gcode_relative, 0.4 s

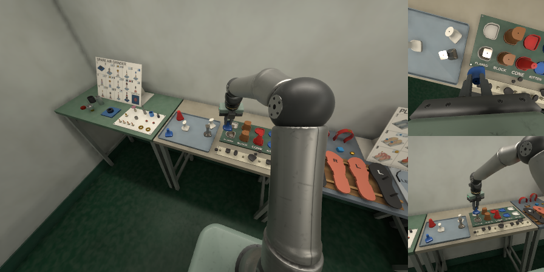R 592 243 168, 13 5 -99, 32 -95 -1, 17. Base. Camera 6 176 706, 63 22 -75, 33 -94 0

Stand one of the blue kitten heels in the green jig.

G91 G1 X23.4 Y-104.5 Z-9.1 A-0.2 B-0.3 C-5.8 S0.0
